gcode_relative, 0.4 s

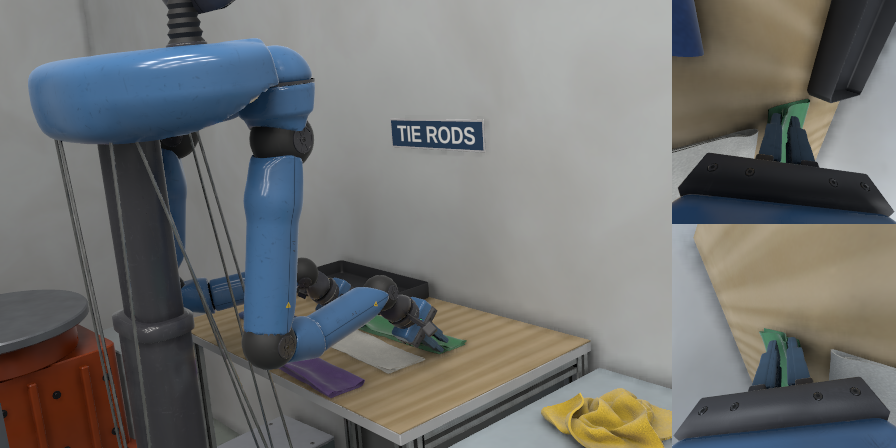R 467 -175 885, 70 0 -71, -71 0 -70, 14. L 455 89 886, 71 0 -71, 71 -1 71, 13. Base. Camera -685 -1379 1544, 58 78 -22, 79 -61 -9

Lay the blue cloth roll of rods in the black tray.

T1 G91 G1 X-6.0 Y0.7 Z12.0 A0.2 B1.1 C0.0 S25.2
T2 G91 G1 X-6.6 Y-0.3 Z10.5 A0.3 B1.2 C0.0 S25.1
